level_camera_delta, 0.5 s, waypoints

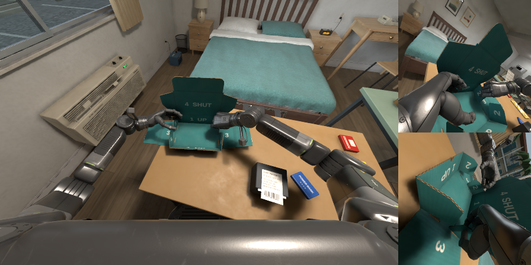R 106 571 432, 3 91 42, -99 -4 14, 0, tips 18 37 105, 19 54 108, 7 45 62, -10 43 56, -22 42 51. L -109 501 415, 93 27 -25, -27 2 -96, 64, tips 15 -7 124, 21 -86 125, 4 -86 125, -12 -87 121, -24 -88 109. Base. Head 0 54. Camera 1410, 0 82 57, 100 0 0

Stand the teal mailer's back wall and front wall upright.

R500440480473493500516t499486500i497515499m500499506r500499504l500499504 L500504499498500500501t500500500i500500500m500500500r500500500l491497500 B500500500 E502499
